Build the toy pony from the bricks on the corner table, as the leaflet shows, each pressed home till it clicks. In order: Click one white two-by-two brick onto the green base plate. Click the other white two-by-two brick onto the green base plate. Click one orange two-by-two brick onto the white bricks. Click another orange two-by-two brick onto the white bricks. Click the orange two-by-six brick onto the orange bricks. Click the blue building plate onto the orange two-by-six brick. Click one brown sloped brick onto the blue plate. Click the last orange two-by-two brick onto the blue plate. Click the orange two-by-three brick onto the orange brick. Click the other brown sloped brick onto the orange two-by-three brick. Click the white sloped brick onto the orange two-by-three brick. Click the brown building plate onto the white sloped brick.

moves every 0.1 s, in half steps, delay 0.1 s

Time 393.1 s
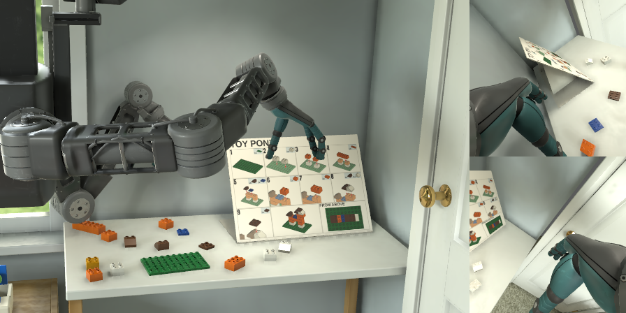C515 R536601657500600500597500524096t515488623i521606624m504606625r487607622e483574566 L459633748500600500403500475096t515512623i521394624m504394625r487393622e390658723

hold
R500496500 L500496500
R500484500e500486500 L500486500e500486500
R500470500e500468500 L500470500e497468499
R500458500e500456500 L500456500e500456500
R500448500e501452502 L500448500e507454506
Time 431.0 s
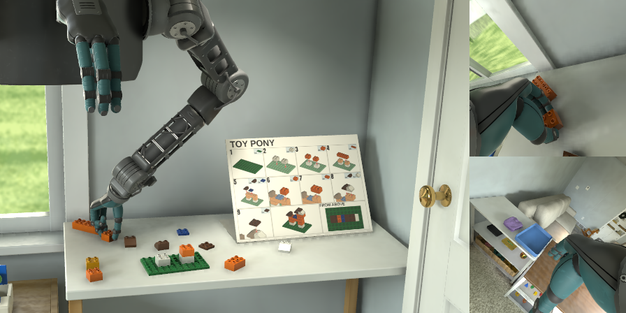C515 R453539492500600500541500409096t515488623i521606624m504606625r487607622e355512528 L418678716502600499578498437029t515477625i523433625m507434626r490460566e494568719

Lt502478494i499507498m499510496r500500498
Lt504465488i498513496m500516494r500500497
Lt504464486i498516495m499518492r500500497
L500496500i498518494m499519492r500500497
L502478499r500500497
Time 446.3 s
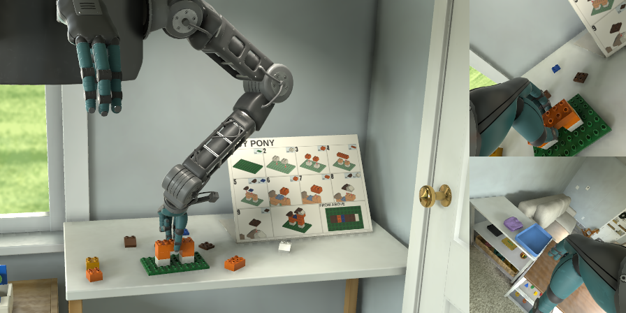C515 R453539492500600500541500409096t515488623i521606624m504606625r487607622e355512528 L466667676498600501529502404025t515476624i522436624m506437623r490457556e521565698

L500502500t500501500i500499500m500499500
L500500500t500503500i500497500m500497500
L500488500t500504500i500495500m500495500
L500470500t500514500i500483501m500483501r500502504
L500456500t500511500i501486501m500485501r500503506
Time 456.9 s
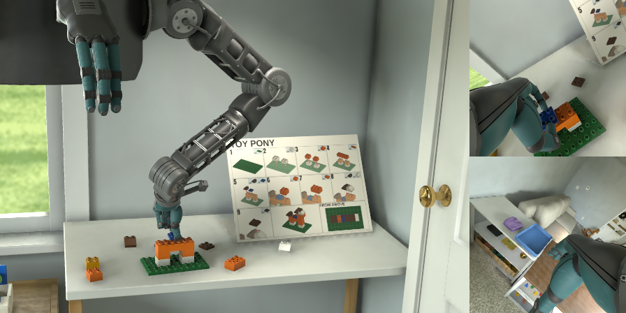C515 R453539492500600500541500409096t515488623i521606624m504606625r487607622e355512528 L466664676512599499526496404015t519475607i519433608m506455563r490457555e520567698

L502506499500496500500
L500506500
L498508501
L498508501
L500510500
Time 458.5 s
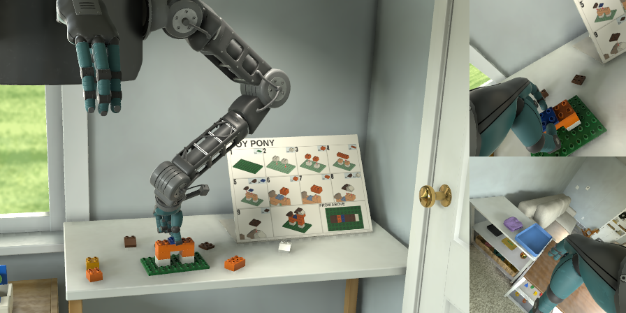C515 R453539492500600500541500409096t515488623i521606624m504606625r487607622e355512528 L466666675512599499529495404019t519477607i519431608m506455563r490457555e520568697

L501452502t497505499i498494500m500502507r500503506
L500446500t498501499m500501507r500502508
L500456500m500500506e511480506
L500472500m500499504r500500504e505488506
L500486500
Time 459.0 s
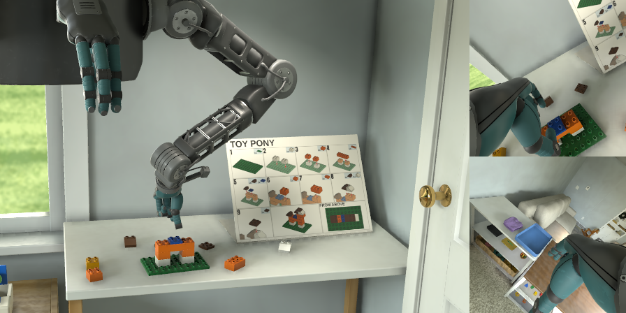C515 R453539492500600500541500409096t515488623i521606624m504606625r487607622e355512528 L466655676511599499529495404026t517482607i517424608m506457572r490460564e524562698

Li499500500m500500501
Lm500500501r500500501
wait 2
Lt500502503i500496505m500500504
Lt501509512i501487514m499495522
Lt500520517i503478516m499473543
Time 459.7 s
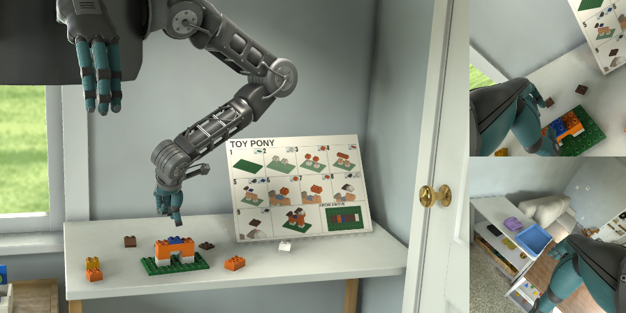C515 R453539492500600500541500409096t515488623i521606624m504606625r487607622e355512528 L466654676512599499529495404028t517483607i516423609m506457575r490460566e524562699

Lt499525512i505477509m500448544
Lt501520504i505489503m501446525
Lt499509499i505494499m501465506
Lt498504499m501485499
hold
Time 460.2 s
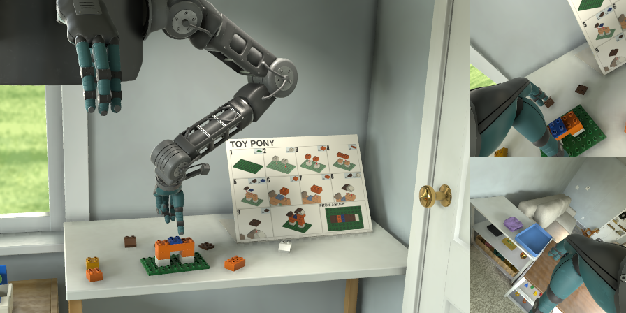C515 R453539492500600500541500409096t515488623i521606624m504606625r487607622e355512528 L466654676512599499529495404096t517511624i522396625m506399626r490460566e524562699

hold
Lm500499500
Lt500495501i500505500m500507500
L497502508501490502500t500488501i500512500m500513500
L494502516501476502500t500486501m500513500
L490502527501460502500t500487500i500506498m500512500
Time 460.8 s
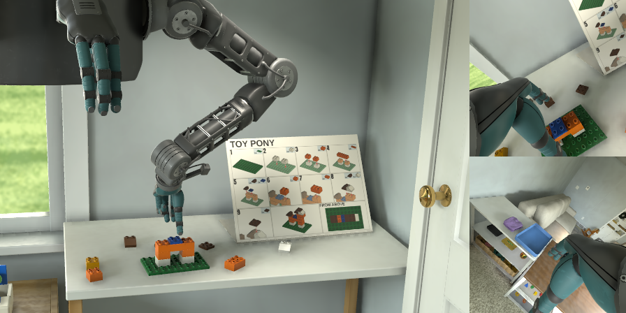C515 R453539492500600500541500409096t515488623i521606624m504606625r487607622e355512528 L466654676511599499531496405089t515507624i523403627m506401625r490460566e524561699

L487504534499446503500t500487500i500509499m500512500
L488504541498438505500t500494500i500503500m500503500
L488504541498436505500t501483499i500510500m500508499r500500498
L487506539498436505500t500495500i500503500m500503500r500500499
L487510539497436503500t501485499i500509500m500509499r500500498
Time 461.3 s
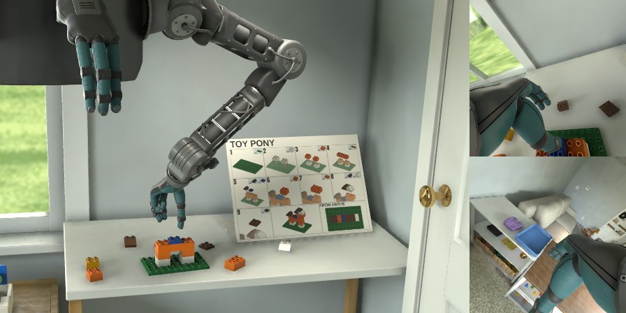C515 R453539492500600500541500409096t515488623i521606624m504606625r487607622e355512528 L463655685508600503572496431057t515488624i523415625m506416625r490460566e530549701

L488512541497436503500t499506500i500499500m500499500r500500501
L487516539497436503500
L488520536497436503500i500497500m500496501
L489524534496436502500
L490526531496438500500
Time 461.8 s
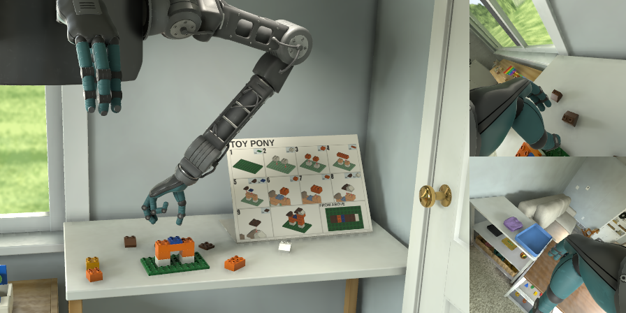C515 R453539492500600500541500409096t515488623i521606624m504606625r487607622e355512528 L459659696503600504599498483055t515488624i523418625m506418625r490460566e533539702

L488528527494440501500
L492528521495446502500
L497528512496456502500e480518518
L499522503497470499500e485516511
L498514501499482498500e489510509
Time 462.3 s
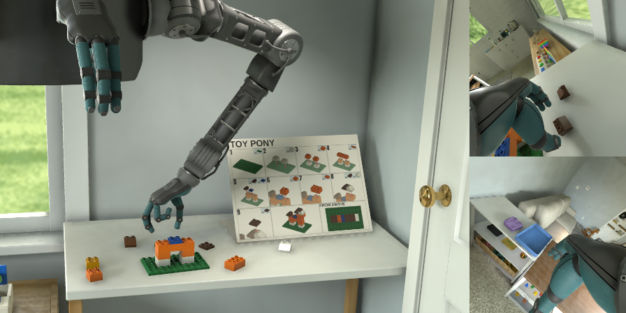C515 R453539492500600500541500409096t515488623i521606624m504606625r487607622e355512528 L457666702500600501594499534056t515489624i523418625m506417625r490460566e527542709

hold
L500502500500498500500
hold
hold
L498512501t500494500i500505500m500505500
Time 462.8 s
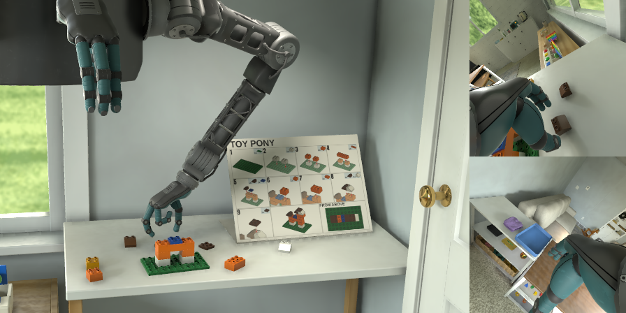C515 R453539492500600500541500409096t515488623i521606624m504606625r487607622e355512528 L457668702501600501591499542056t515489624i523418625m506417625r490460566e526543710

L496526500
L494538501i500505500m500505500
L496542500t500496500i500505500m500505500
L497534499t500496500i500505500m500505500
L500522500i500505500m500505500
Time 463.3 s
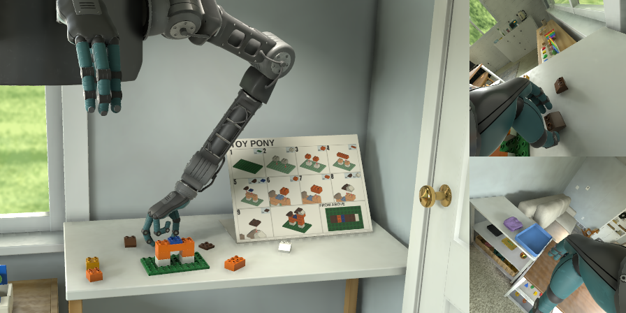C515 R453539492500600500541500409096t515488623i521606624m504606625r487607622e355512528 L456676702501600500591499542042t515482624i523425625m506425625r490460566e523549710

Lt500497500i500505500m500505500
Lt500497500i500505500m500505500
Lt500496500i500505500m500505500
Lt500496500i500505500m500505500
Lt500501500i500505500m500505500
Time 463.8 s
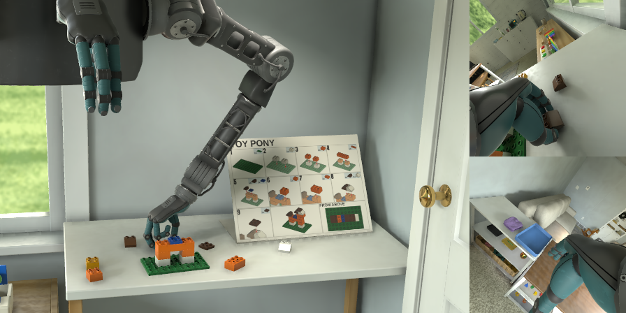C515 R453539492500600500541500409096t515488623i521606624m504606625r487607622e355512528 L456678702501600501591499542030t515477624i523433625m506432625r490460566e522552709

Lt501494499i500503499m500503499
Lt502478494i499508497m500508496r500500498
Lt504465488i498513495m499513493r500500497
Lt504464487i498516495m499516493r500500497
Lt504465487i498518494m499517493r500500497
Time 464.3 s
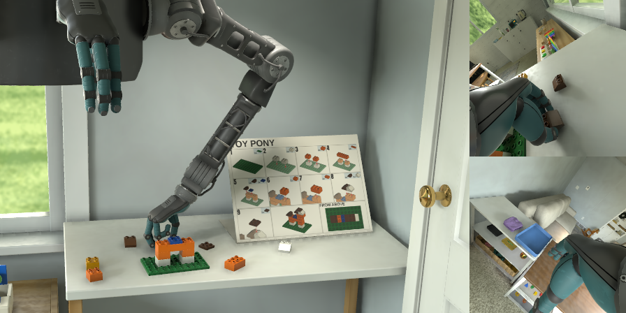C515 R453539492500600500541500409096t515488623i521606624m504606625r487607622e355512528 L456678702501600501591499542026t515475624i523434625m506434625r490460563e522552709

L499496498r500500497
L499478498498496501500r500500497
L502456499497488503500t503465486r500499497
L505442496492466512500
L505442487489448518500r500499498
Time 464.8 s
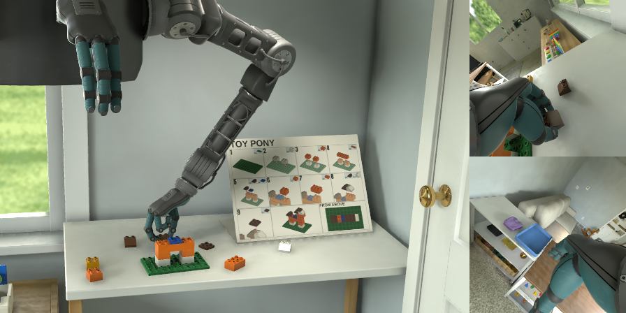C515 R453539492500600500541500409096t515488623i521606624m504606625r487607622e355512528 L456672702499600499588501548025t515475624i524435625m506434625r490459559e523548710

L501444478491438513500
L499448470495436504500r500499498e505482502
L500454461501436497500e504492498
L502462451505436496500e503500497
L500472447507438497500e496506502
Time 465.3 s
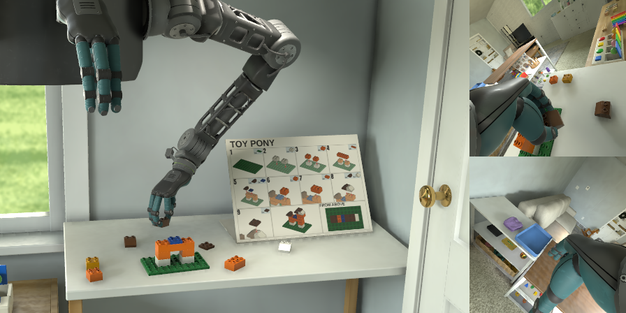C515 R453539492500600500541500409096t515488623i521606624m504606625r487607622e355512528 L456658693495600492547510587025t515475624i524435625m506434625r490458556e526542710

L500482443507438497500e488514508
L498490439508436498500e477518517
L498498439508438498500
L500506443506442499500
L501512449504446500500
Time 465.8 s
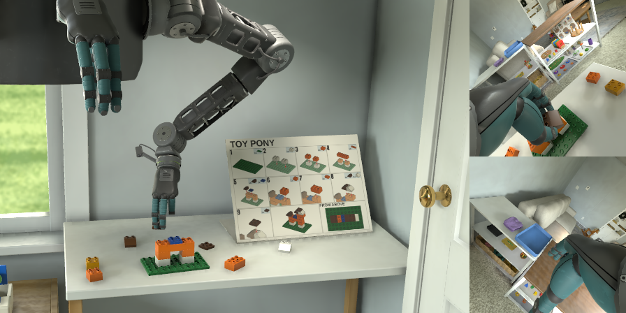C515 R453539492500600500541500409096t515488623i521606624m504606625r487607622e355512528 L456655678500600498492502600025t515475624i524435625m506434625r490458556e523546712

L498516468504462500500
L499518483502478499500
L502514495500490500500
L502510499
hold
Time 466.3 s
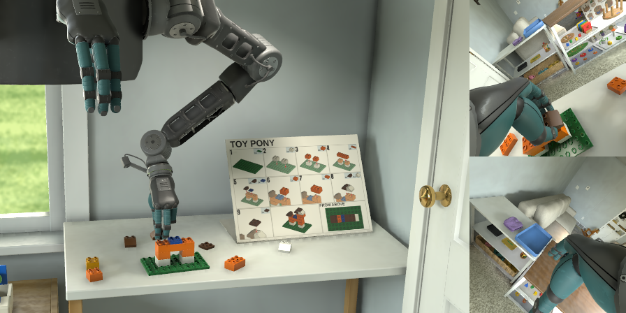C515 R453539492500600500541500409096t515488623i521606624m504606625r487607622e355512528 L456658672499600500467500594025t515475624i524435625m506434625r490458556e515552716

hold
hold
L497504497499498498500
L496508495
L497510497498498501500
L500508500
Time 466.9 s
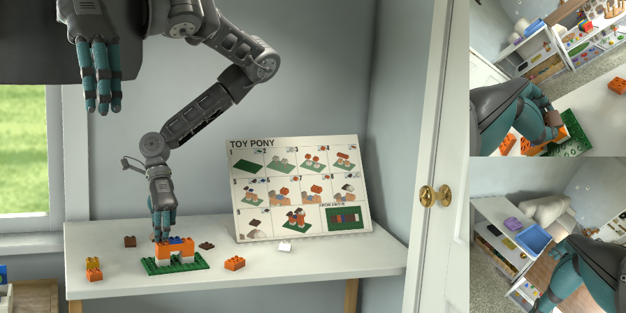C515 R453539492500600500541500409096t515488623i521606624m504606625r487607622e355512528 L456660671500600500466500594025t515475624i524435625m506434625r490458556e514553716

L500506500
L500508500
L502512499
L501514502t505465486r500499500
L503514501
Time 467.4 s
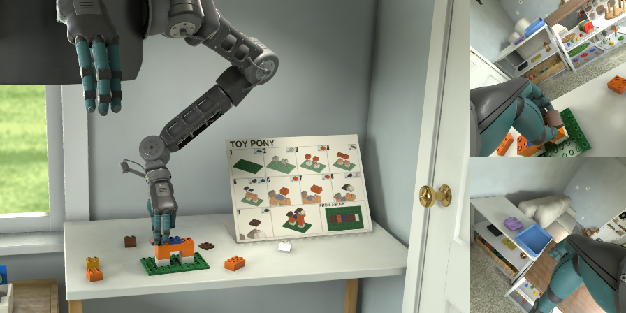C515 R453539492500600500541500409096t515488623i521606624m504606625r487607622e355512528 L456662671499600499465501594025t515475624i524435625m506434625r490458556e513554716

L503514501
hold
L503514501
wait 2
L501506502t502482495i499509498m500509497
L500500500t500499500i500501500m500501500
L500500500t500502500i500498500m500498500
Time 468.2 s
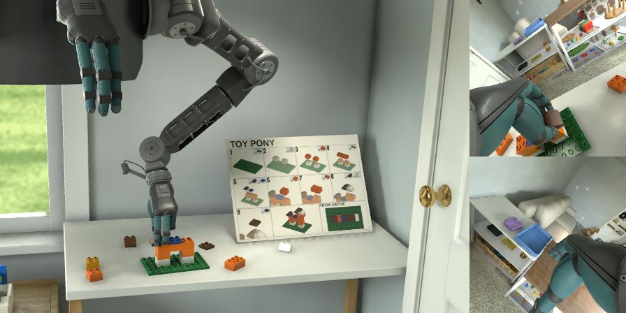C515 R453539492500600500541500409096t515488623i521606624m504606625r487607622e355512528 L456662671499600499465501594026t515475624i524434625m507434625r490457556e513555716

L500498500t500503500i500496500m500496500
L498484501t500509500i500490500m500490500r500501502
L495468498t500515500i500485500m500485500r500502506
L475456489502496499500t500510500i500489500m500489500r500503507
L451456474500494500500t500504500r500502506
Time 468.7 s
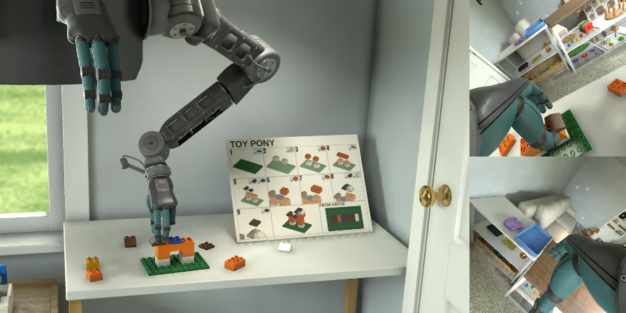C515 R453539492500600500541500409096t515488623i521606624m504606625r487607622e355512528 L455658671500600499465501594053t515488624i524421625m507420625r490458560e514553716

L429474464500492500500r500501504
L420496460500492500500
L416516457500492500500t500499500
L419528458500492500500i499500500r500500501
L422534459500492500500
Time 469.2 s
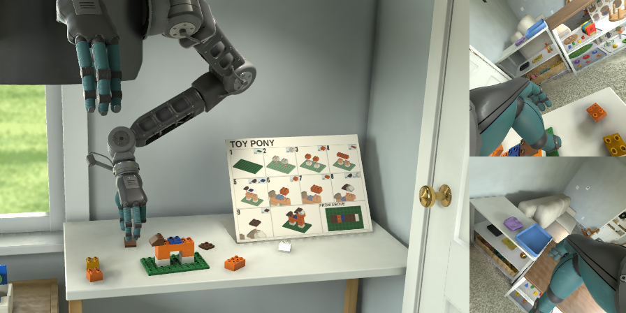C515 R453539492500600500541500409096t515488623i521606624m504606625r487607622e355512528 L436655661500600500458500591056t515489624i524418625m507418625r490460565e499562721

L425538462500492500500
L439540468500494500500
L456538476500496500500e449538479
L476532487500496500500
L491524495
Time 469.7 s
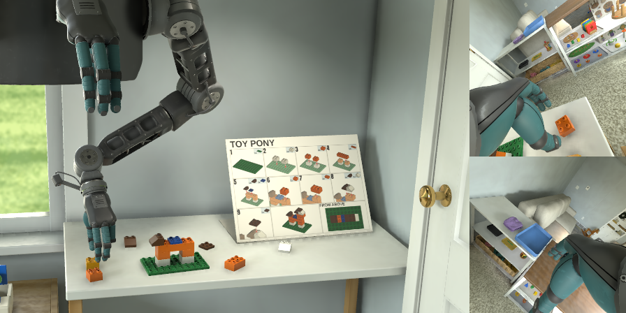C515 R453539492500600500541500409096t515488623i521606624m504606625r487607622e355512528 L420665652501600500453501588056t515489624i523418625m507418625r490460566e478575718

hold
L502504499
L500500500
hold
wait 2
L499512498t500495500i500505500m500505500
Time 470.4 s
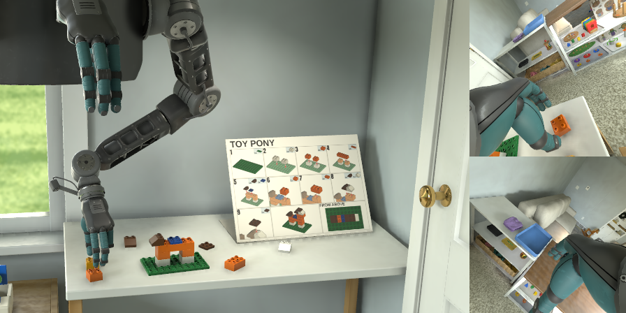C515 R453539492500600500541500409096t515488623i521606624m504606625r487607622e355512528 L419668652500600500452501588056t515489624i523418625m507418625r490460566e476577717

L498526496
L498538495t500495500i500505500m500505500
L498540496t500496500i500505500m500505500
L501532497t500496500i500505500m500505500
L500522500t500496500i500505500m500505500
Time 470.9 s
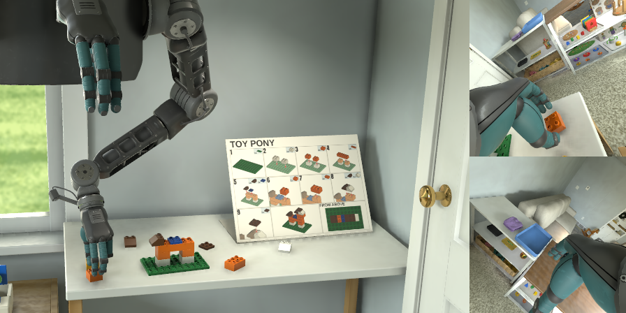C515 R453539492500600500541500409096t515488623i521606624m504606625r487607622e355512528 L419675651501600500452501588044t515483624i523424625m507424625r490460566e473579714

Lt500496500i500505500m500505500
Lt500496500i500505500m500505500
Lt500496500i500505500m500505500
Lt500496500i500505500m500505500
Lt500501500i500505500m500505500
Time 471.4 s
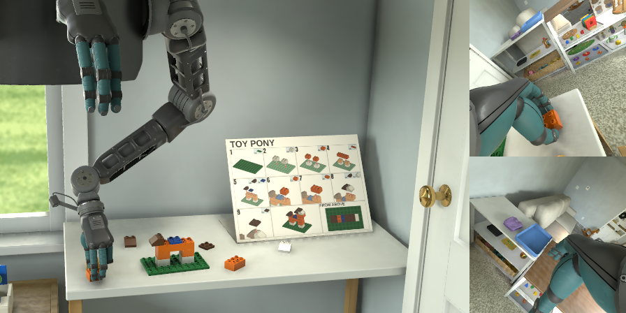C515 R453539492500600500541500409096t515488623i521606624m504606625r487607622e355512528 L419677651500600500452501588030t515478624i523432626m507432625r490460566e473580713

Lt501492499i500503499m499503499
Lt502477494i499509497m499508496r500500498
Lt504464487i498514495m499514493r500500497
Lt504464486i498517494m499516493r500500497
Lt504464485i498519493m499518492r500500497
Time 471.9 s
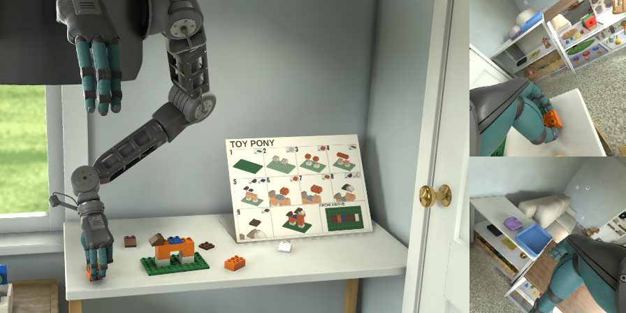C515 R453539492500600500541500409096t515488623i521606624m504606625r487607622e355512528 L419677651500600500452500588026t515475624i524434625m506434625r490460564e473580713

L500496500t503464486r500500497
L502476499i497519493r500500497
L508452503r500500497
L526430513500504500500
L548418524500506500500r500499498e575452529
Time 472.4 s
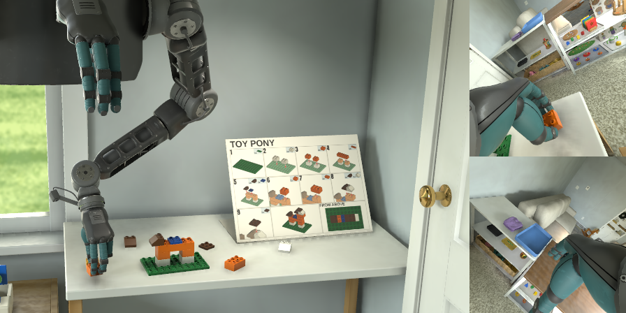C515 R453539492500600500541500409096t515488623i521606624m504606625r487607622e355512528 L420672651500600500452500588025t515475624i523435625m505434625r490460559e475578715

L568422533500506500500
L578434537498506501500
L589448541498508501500r500499499
L595462544500508500500
L598480545499506498500
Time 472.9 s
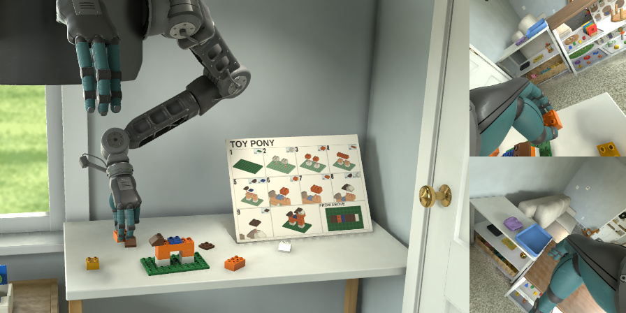C515 R453539492500600500541500409096t515488623i521606624m504606625r487607622e355512528 L437653660499600499458500591025t515475624i523435625m505434625r490459557e498563721

L598492545497506499500r500499499e602442458
L600498546498506501500e597444447
L602502546500506500500
L591514544500506500500
L578524537499506498500
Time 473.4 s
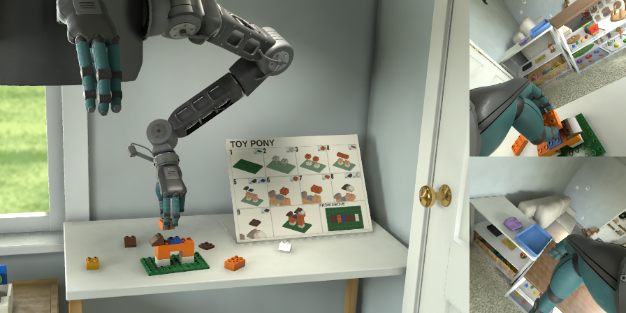C515 R453539492500600500541500409096t515488623i521606624m504606625r487607622e355512528 L464651672499600498464501593025t515475624i523435625m505434625r490457556e524545711

L547530520
L517530508
L501522502
L500512500
L500504500500502500500
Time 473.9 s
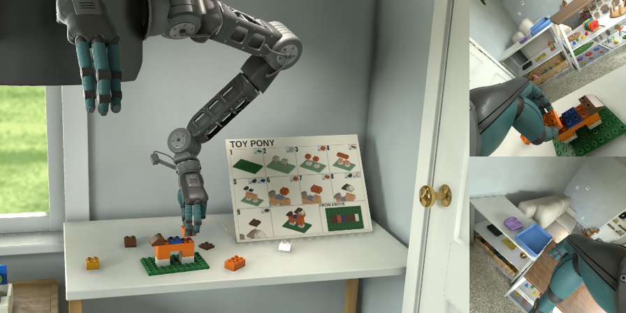C515 R453539492500600500541500409096t515488623i521606624m504606625r487607622e355512528 L474657678499600498466502594025t515475624i523435625m505434625r490457556e527543708

hold
hold
L500502500
L497506499
L496508500
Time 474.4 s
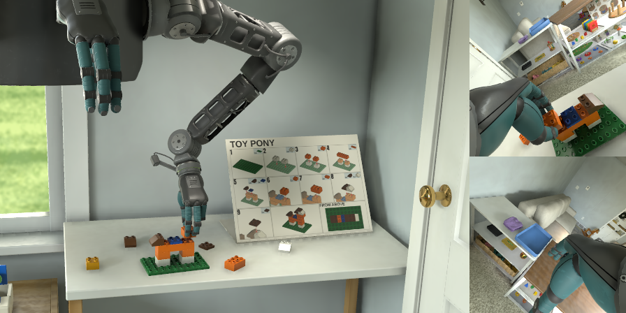C515 R453539492500600500541500409096t515488623i521606624m504606625r487607622e355512528 L474658678499600498467502594025t515475624i523435625m505434625r490457556e527543709

L496508500
L497506499
L499506498
L500506500
L500508500
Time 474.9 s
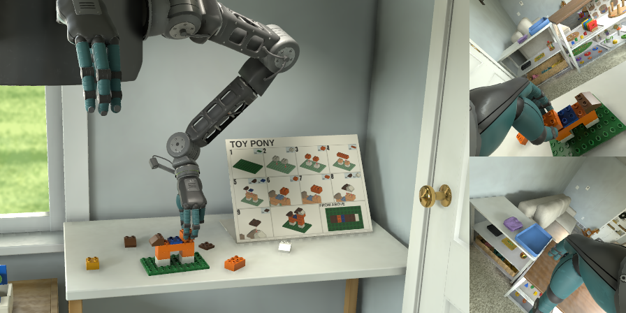C515 R453539492500600500541500409096t515488623i521606624m504606625r487607622e355512528 L474660677499600498467502594025t515475624i523435625m505434625r490457556e526545709

L500510500
L500512500
L500516500
L500516500
hold
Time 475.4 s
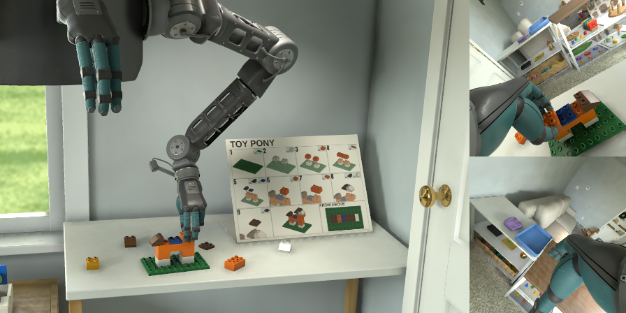C515 R453539492500600500541500409096t515488623i521606624m504606625r487607622e355512528 L474662677499600498467502594025t515475624i523435625m505435625r490457556e525546710

hold
L500506500t502481495i499509498m500509497
L500500500t500499500i500500501m500501500
L500500500t500502500i500498500m500498500
Lt500504500i500496500m500496500
Lt500509499i500490499m500490499r500501502
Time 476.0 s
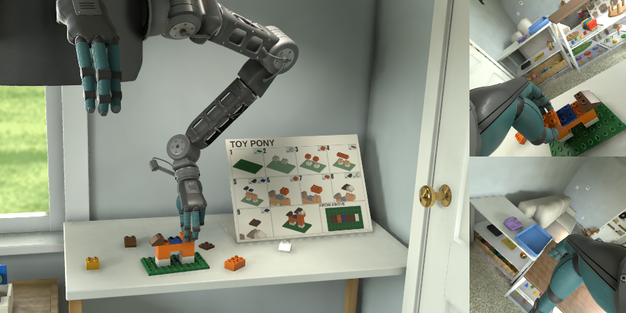C515 R453539492500600500541500409096t515488623i521606624m504606625r487607622e355512528 L474661677499600498467502594030t515478625i523433626m505433625r490457556e525546710

L498498501t500515500i500484500m500484500r500501505
L500484500t500510500i500489500m501489500r500503506
L504468500500498500500t500504500r500502506
L527458496502488499500t500499500r500501505
L549456493502476499500
